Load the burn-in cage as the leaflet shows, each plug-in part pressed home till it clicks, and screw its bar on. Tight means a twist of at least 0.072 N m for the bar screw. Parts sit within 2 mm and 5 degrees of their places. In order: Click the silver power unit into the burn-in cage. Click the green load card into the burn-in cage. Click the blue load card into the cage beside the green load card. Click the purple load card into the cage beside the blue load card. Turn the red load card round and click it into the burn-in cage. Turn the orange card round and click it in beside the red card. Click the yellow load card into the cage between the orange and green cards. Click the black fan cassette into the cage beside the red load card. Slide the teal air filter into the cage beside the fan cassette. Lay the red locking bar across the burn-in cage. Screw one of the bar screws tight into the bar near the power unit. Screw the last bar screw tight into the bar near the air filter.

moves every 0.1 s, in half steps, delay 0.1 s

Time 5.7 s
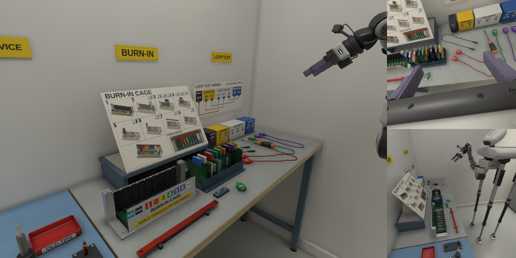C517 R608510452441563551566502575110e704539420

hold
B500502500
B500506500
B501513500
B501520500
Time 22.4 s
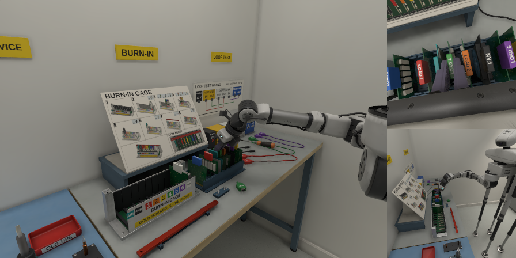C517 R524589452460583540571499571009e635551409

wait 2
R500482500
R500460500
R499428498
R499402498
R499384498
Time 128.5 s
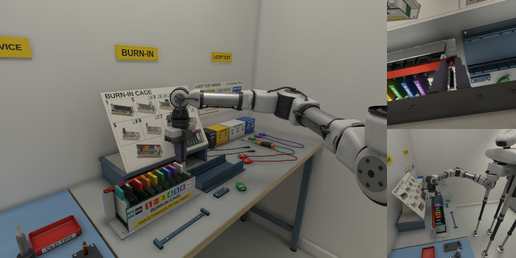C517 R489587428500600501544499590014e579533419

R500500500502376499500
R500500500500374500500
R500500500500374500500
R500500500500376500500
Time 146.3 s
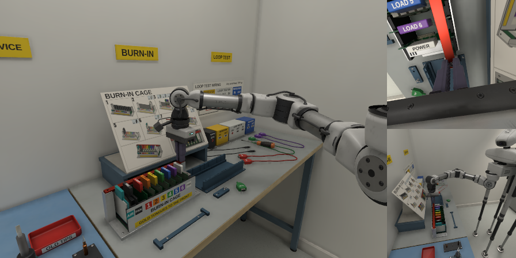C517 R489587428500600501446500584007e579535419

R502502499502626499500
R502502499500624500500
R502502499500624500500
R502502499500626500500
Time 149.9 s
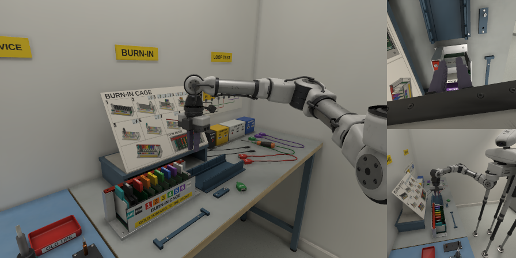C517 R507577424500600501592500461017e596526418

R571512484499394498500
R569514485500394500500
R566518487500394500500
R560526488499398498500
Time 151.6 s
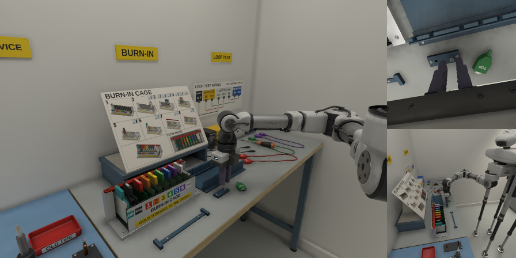C517 R530608419500600501571499571017e620548416

R502526499
R500514500
hold
hold
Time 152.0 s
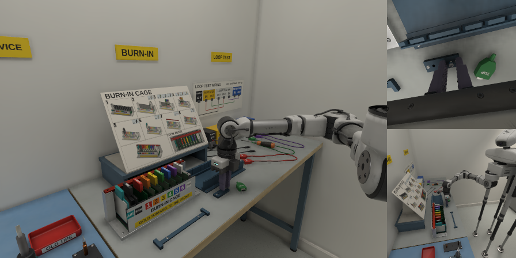C517 R530611420501600501571499571017e620549416

R499500498500500500483
hold
hold
hold
hold
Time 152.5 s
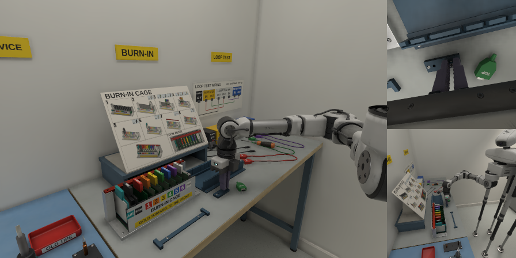C517 R530611419501600501571499571008e620549416

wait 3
R500486500
R500468500
R500438500
R500414500
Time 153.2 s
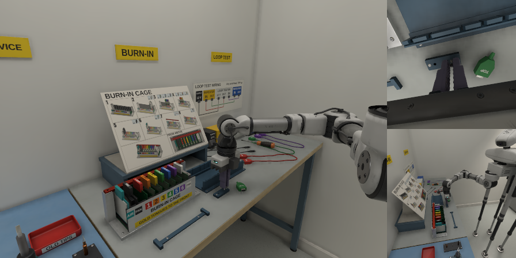C517 R530605419500600501571499571008e620546416

R500396500
R499390498500498500500
R484396491500484500500
R466412484499464498500e459466509
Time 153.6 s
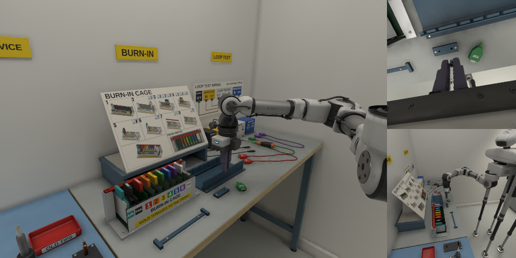C517 R529583419500600501568499573008e619535416

R445446475499434498500e440484515
R431476470500410500500e429472512
R419494465500396500500e422474511
R415498462500392500500
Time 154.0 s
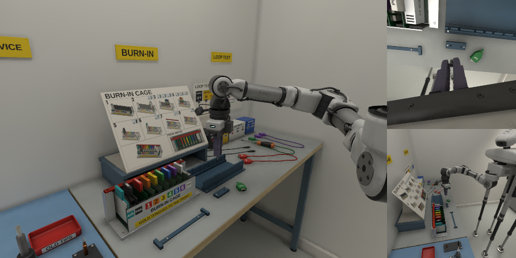C517 R518576414501600501527499596008e605530418

R413502461498392501500
R414504463498392501500
R414502463498392501500
R415500462501392502500
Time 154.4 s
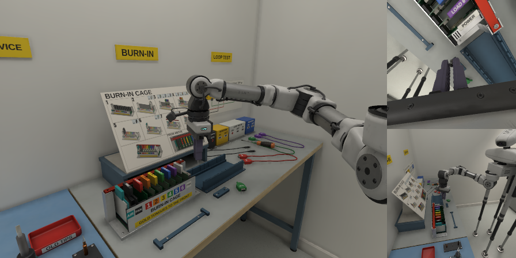C517 R500576406501600500453500588008e586532420

R415500462501392502500
R415502462501392502500
R414502463500392500500
R414502463498392501500
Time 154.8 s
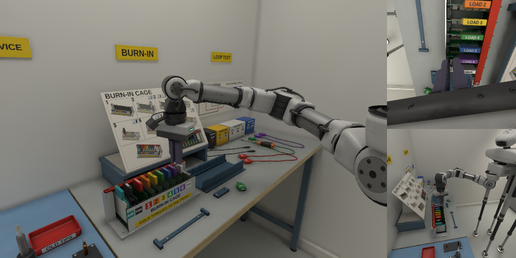C517 R483576399501600501405500532008e567533417

R414500463498392501500
R415502462501392502500
R415502462501392502500
R415500462501392502500
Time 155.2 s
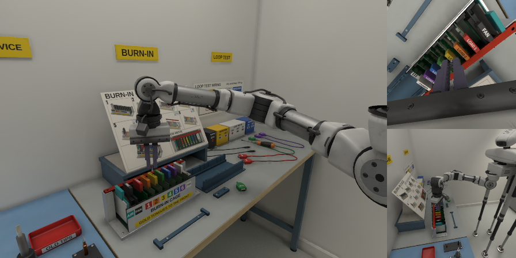C517 R465577391501600501409501458008e549534410

R414500463498392501500
R415502462498392501500
R421506464499396503500
R431510470501406502500
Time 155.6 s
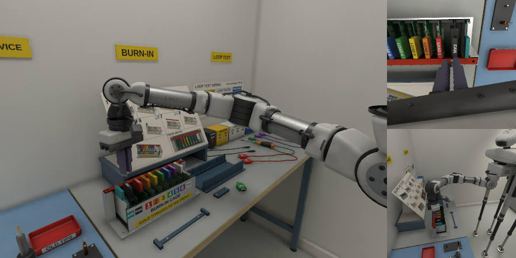C517 R446577382501600500470500404008e533534399

R455520481501440502500
R476528490501474502500
R492522498
hold
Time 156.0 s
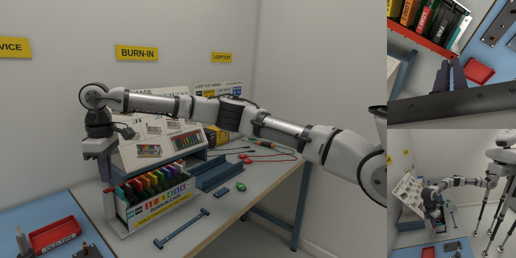C517 R440581380500600501497501400008e528536394

hold
hold
R501508502
R503516501
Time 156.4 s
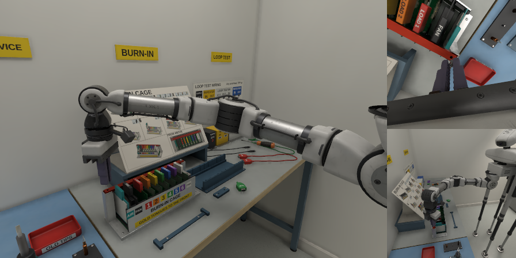C517 R440582380500600501497501400008e528536394

R502522499
R500518500
R500510500
R500504500
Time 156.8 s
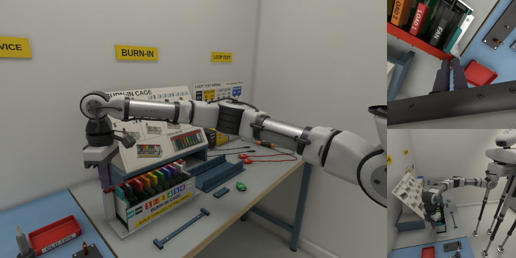C517 R440585380500600501497501400008e528538395

hold
hold
R500504500
R500508500
R500512500
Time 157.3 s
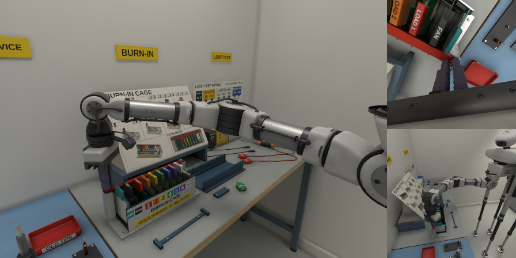C517 R440586380500600501497501400008e528539395

R500510500
R500508500
hold
hold
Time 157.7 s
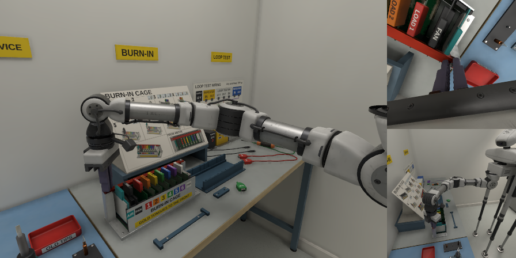C517 R440587380500600501497501400008e528539395

R500506500499548498500
R500506500499596498500
R500506500499624498500e504508503
R498506501500626500500
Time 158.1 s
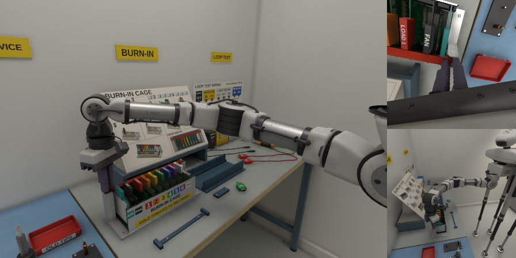C517 R440587380500600500438500421008e528539395

R498506501499626498500
R501506502499626498500
R501506502501626497500
R501506502501626497500
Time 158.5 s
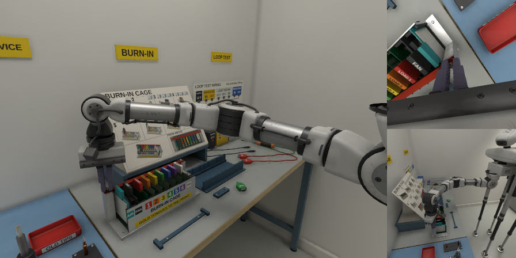C517 R440587379500600500401500485008e528539395

R501506502501626497500
R501506502501628497500
R501506502501628497500e499506498
R501506502499626498500
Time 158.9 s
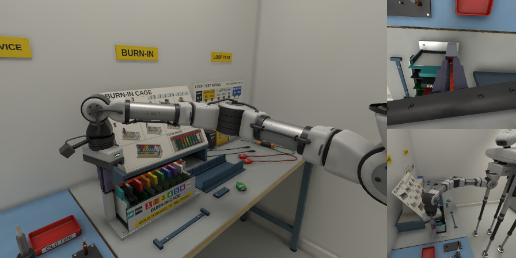C517 R440587379500600500426500567008e528539395

R503506501499626498500
R503506501498626496500
R503504501500626496500
R503504501500626496500
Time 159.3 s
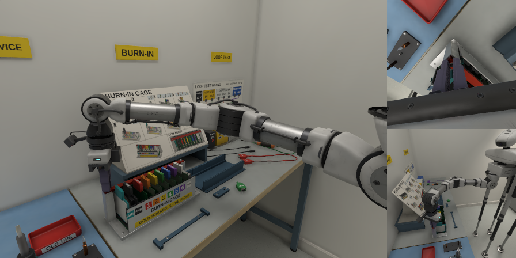C517 R439587380500600500514500599008e528539395

R503504501501626497500e497506499
R503504501499626498500
R503504501499628498500
R502504499498628496500
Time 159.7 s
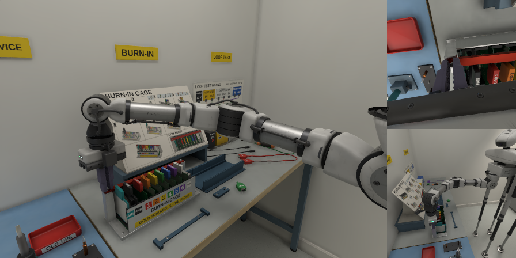C517 R440587380499600500585501552008e528539395

R502504499500626496500
R502504499500626496500
R502504499501626497500
R502504499499626498500
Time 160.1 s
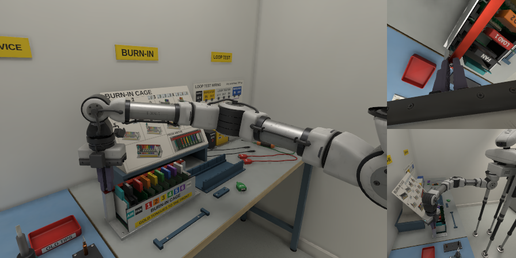C517 R440587380500600500595500468008e528539395

R502504499499626498500e498504501
R502504499499618498500
R500504500499578498500
R500504500499534498500
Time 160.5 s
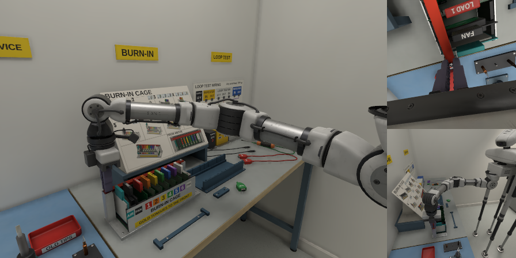C517 R440587380499600500557500418008e529539396

hold
hold
R500504500500500500510
R500504500500500500506
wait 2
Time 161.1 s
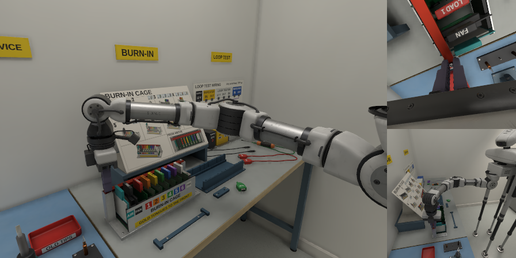C517 R440587380500600500554500416008e529539396

hold
hold
R500502500500492500500
R500500500500450500500
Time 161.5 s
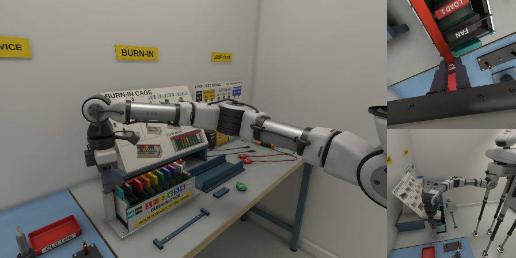C517 R440587380500600500555500417014e529539396

R500498500500406500500
R500496500500380500500
R500498500501376502500
R500498500499374503500
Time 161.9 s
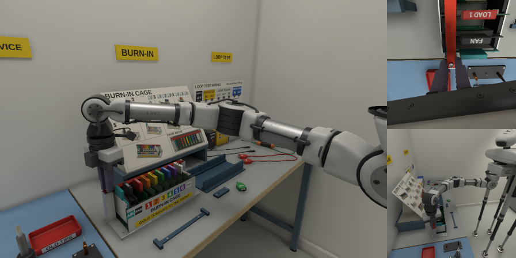C517 R440587380501600500594499465014e528538395

R500500500499374503500
R500500500501376502500
R500500500501376502500
R500500500500374500500
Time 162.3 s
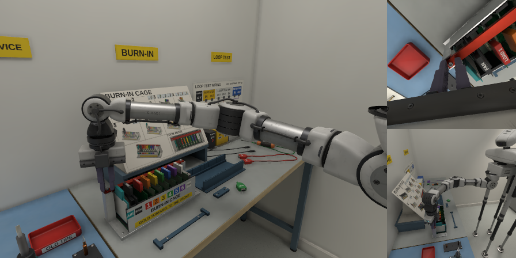C517 R440587380500600500581500559014e529538395

R500500500498374501500
R500500500499374503500
R500500500499376503500e501508502
R500500500501376502500
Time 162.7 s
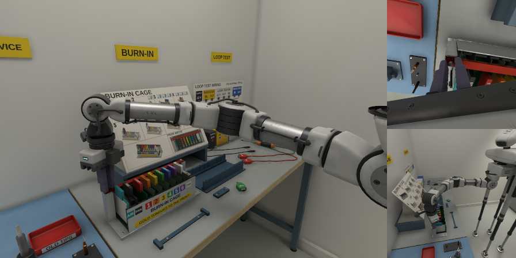C517 R440587380500600500507500600014e529539396

R500500500501374502500
R500500500501374502500
R500500500500376500500
R500500500500376500500
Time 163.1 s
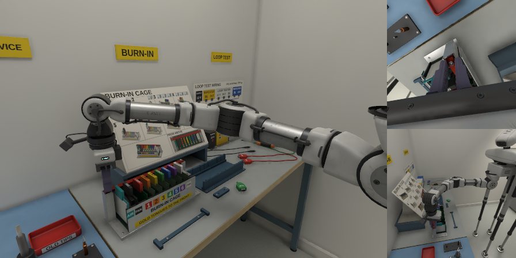C517 R440587380500600500428500569014e528539395

R500500500498374501500
R500500500499374503500
R500500500499374503500
R500500500501376502500
